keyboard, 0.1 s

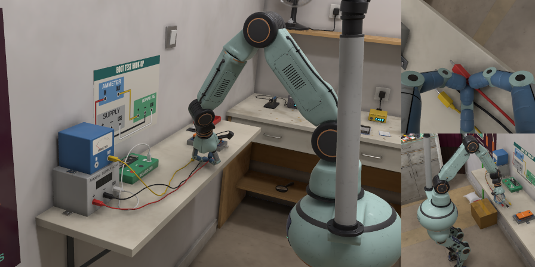R 78 624 1507, 18 87 46, -32 49 -81, 5, tips 0 -12 130, 10 4 131, -8 3 132. Base. Camera 644, 2 33 95, 100 -7 0

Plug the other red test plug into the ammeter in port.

> x5 index -1 -1 0
